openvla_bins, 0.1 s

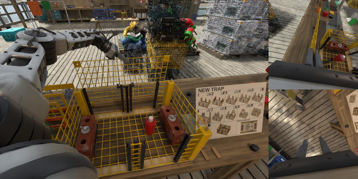R 460 207 96, -1 79 61, 17 -60 78, 40. L -46 -171 684, 75 42 50, 16 63 -76, 5. Base. Head 40 38. Camera 1352, 0 -79 -62

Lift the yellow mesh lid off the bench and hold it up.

128 128 128 128 128 128 92 128 128 128 128 128 128 0 128 128 128 128 128
